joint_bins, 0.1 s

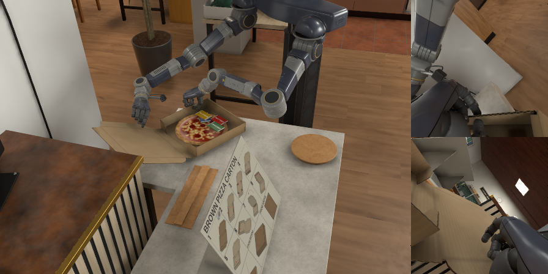R joints 9 66 -34 12 119 -59 -124, 757 -73 68, 57 47 -67, 11 77 63, 38, tips 15 11 113, 15 83 114, 6 44 74, -10 40 66, -22 39 60. L joints 15 65 -89 91 42 -54 22, 483 -98 32, 17 0 -99, -53 84 -9, 0, tips 16 -40 106, 19 -56 107, 7 -45 63, -10 -41 57, -22 -41 52. Torso joints 479. Base. Camera 1284 1290 1121, -42 -67 -62, -82 56 -5

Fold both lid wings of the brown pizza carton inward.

126 138 127 119 125 116 117 98 128 128 128 128 128 128 128 128 128 128 128 128 128 128 128 128 128 128 128 128 128 128 0 128 128 128 128 128 128 128 128 128 128 128 128 128 128 128 128 128 128 128
